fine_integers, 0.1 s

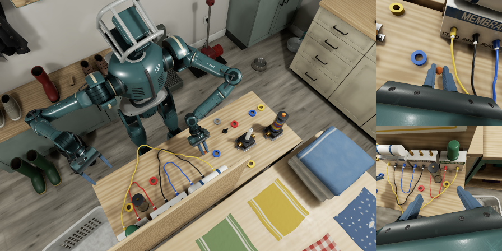R 368 -393 268, 61 20 -77, 32 -95 0, 84. L 471 102 50, 65 -1 -76, -1 -100 0, 17. Base. Camera 862 -261 1264, -42 27 -87, 57 82 -1
36751,-39335,26839,-28150,-4662,-10269,8428,47130,10214,4971,29469,-75,10780,1698,0,0,0

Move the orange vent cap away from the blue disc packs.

36718,-39346,26823,-28147,-4661,-10272,8428,43930,7151,4931,29679,474,10734,1422,-1,2,0
